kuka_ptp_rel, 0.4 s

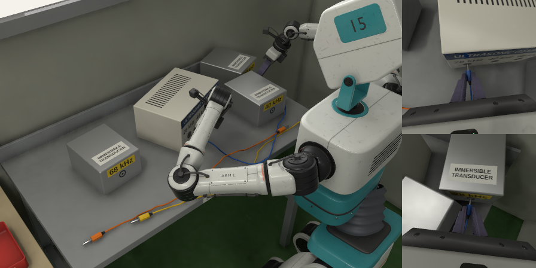R joints 110 50 -115 80 -72 57 -169, 623 -289 913, 37 24 -90, 28 -95 -14, 16. L joints 72 43 -62 115 -117 96 -96, 513 165 911, 42 -7 -90, 31 -93 21, 15. Torso joints 286. Base. Camera -346 981 1919, 55 -53 -64, -69 -72 0

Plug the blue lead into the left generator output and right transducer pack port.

R: PTP_REL {A1 -2.30, A2 -4.09, A3 1.35, A4 -6.45, A5 1.74, A6 0.60, A7 -2.44}
R: GRIP(0.0)
L: PTP_REL {A1 0.49, A2 -0.73, A3 -0.34, A4 -4.59, A5 -0.27, A6 -1.53, A7 -3.66}
L: GRIP(0.0)
SET_base({forward -0.4, left -0.1, turn_left -0.04})
